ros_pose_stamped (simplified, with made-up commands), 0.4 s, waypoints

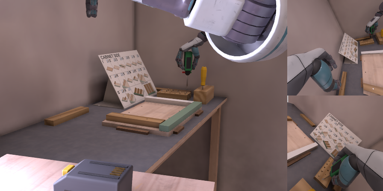R 867 -360 1039, 4 -1 -100, 72 69 2, 36, tips 12 28 152, 31 81 154, 6 87 155. L 733 278 1313, 0 1 -100, -91 41 0, 46, tips 21 -25 153, 29 -91 154, 6 -92 155. Base. Camera -450 855 1259, 80 -56 -21, -57 -82 0
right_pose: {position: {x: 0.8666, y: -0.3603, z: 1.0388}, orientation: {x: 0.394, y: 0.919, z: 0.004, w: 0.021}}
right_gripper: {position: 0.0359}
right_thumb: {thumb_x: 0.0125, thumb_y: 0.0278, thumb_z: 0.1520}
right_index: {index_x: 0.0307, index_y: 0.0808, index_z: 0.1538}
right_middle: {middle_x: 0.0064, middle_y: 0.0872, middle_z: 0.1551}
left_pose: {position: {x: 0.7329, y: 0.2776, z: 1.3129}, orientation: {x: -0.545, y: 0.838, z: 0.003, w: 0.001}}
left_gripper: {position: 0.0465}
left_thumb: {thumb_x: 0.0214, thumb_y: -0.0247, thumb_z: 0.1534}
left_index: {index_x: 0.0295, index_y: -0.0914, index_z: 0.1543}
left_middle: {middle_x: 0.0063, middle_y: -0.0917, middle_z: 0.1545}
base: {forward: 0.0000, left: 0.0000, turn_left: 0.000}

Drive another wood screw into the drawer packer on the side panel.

right_pose: {position: {x: 0.8666, y: -0.3587, z: 1.0351}, orientation: {x: 0.394, y: 0.919, z: 0.005, w: 0.016}}
right_gripper: {position: 0.0210}
right_thumb: {thumb_x: 0.0165, thumb_y: 0.0615, thumb_z: 0.1423}
right_index: {index_x: 0.0299, index_y: 0.0609, index_z: 0.1469}
right_middle: {middle_x: 0.0063, middle_y: 0.0733, middle_z: 0.1506}
left_pose: {position: {x: 0.7324, y: 0.2778, z: 1.3131}, orientation: {x: -0.545, y: 0.838, z: 0.004, w: 0.000}}
left_gripper: {position: 0.0468}
left_thumb: {thumb_x: 0.0219, thumb_y: -0.0243, thumb_z: 0.1533}
base: {forward: 0.0000, left: 0.0001, turn_left: 0.000}
